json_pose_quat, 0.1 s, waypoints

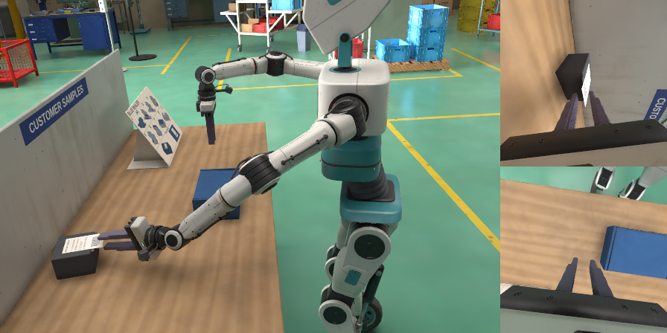R 583 -102 176, 0 0 -100, -23 97 0, 30. L 737 479 78, 97 -9 -22, 23 11 97, 28. Base. Camera 17 1421 820, 24 -87 -43, -97 -24 -6
{"right": {"position": [0.583, -0.102, 0.176], "rotation": [0.001, 0.115, -0.993, 0.001], "gripper": 0.030}, "left": {"position": [0.737, 0.479, 0.078], "rotation": [0.487, 0.541, 0.565, 0.388], "gripper": 0.028}, "base": [0.000, 0.000, 0.000]}

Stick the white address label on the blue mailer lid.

{"right": {"position": [0.582, -0.102, 0.177]}, "left": {"position": [0.754, 0.478, 0.078], "rotation": [0.487, 0.536, 0.569, 0.389]}}
